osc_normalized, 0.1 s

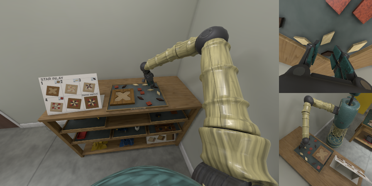R 854 -424 71, 4 -37 -93, 99 12 -1, 43. Camera 131 -30 612, 74 -27 -62, -34 -94 0

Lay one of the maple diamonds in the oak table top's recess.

[-0.013, -0.024, -0.065, 0.001, 0.000, -0.028, 0.23]
